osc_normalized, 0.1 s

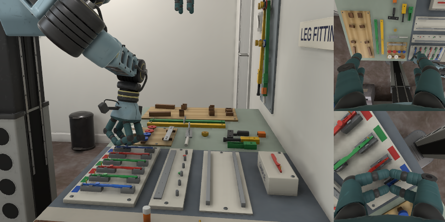R 277 -134 14, -12 -16 -98, -81 59 0, 0, tips 19 -6 108, 19 7 109, -19 8 109, -19 -8 109. L 434 126 409, 0 0 -100, 0 -100 0, 112, tips 19 66 131, 19 -66 131, -19 -66 131, -19 66 131. Base. Camera 515 -957 316, -13 97 -23, 99 13 -1

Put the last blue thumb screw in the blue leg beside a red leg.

[-0.018, 0.022, 0.006, 0.001, 0.012, -0.360, 1.00, 0.000, 0.000, 0.000, 0.000, 0.000, 0.000, 0.000, 0.000, 0.000, 0.000, 0.000, 0.000, 0.000, 0.000, 0.000, 0.000, 0.000, 0.000, -1.00, 0.000, 0.000, 0.000, 0.000, 0.000, 0.000, 0.000, 0.000, 0.000, 0.000, 0.000, 0.000, 0.000, 0.000, 0.000]
